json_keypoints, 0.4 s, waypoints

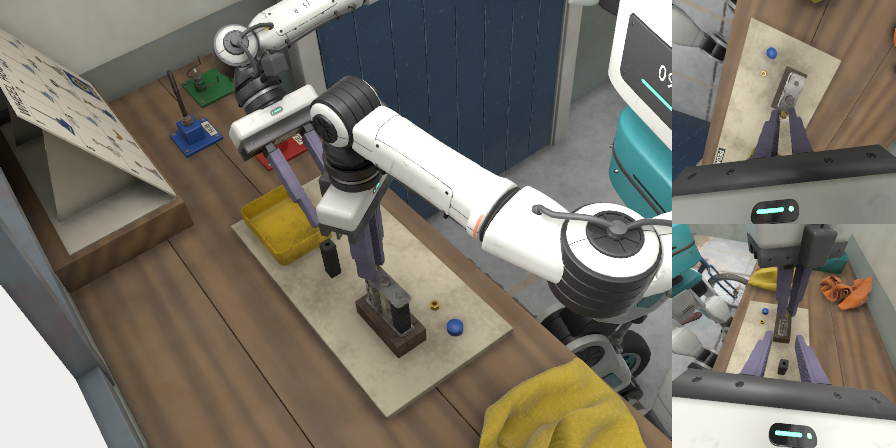R 552 -123 155, -24 75 -62, 95 30 0, 40. L 524 -32 128, 0 0 -100, 66 75 0, 17. Camera 635 570 876, -8 -67 -73, -95 27 -14
{"right": {"points": [580.8, -212.8, 228.8, 523.7, -132.0, 154.6, 581.0, -113.7, 154.7]}, "left": {"points": [524.1, -32.0, 247.7, 536.3, -18.0, 127.8, 512.1, -45.5, 127.7]}}

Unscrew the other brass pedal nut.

{"left": {"points": [524.0, -32.1, 247.4, 530.8, -24.4, 127.4, 517.5, -39.3, 127.4]}}
